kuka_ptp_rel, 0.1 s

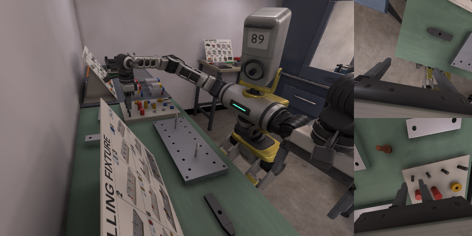R joints 118 40 -110 66 -70 98 -151, 532 -305 64, 0 0 -100, -9 -100 0, 30. L joints 162 69 -130 99 -63 115 -152, 336 391 154, 0 0 -100, 0 -100 0, 110. Torso joints 239. Base. Camera 702 474 449, -43 -75 -50, -88 47 6

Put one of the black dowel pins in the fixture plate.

R: PTP_REL {A1 -0.60, A2 0.37, A3 -0.08, A4 0.78, A5 -0.31, A6 -0.79, A7 0.33}
R: GRIP(18.0)
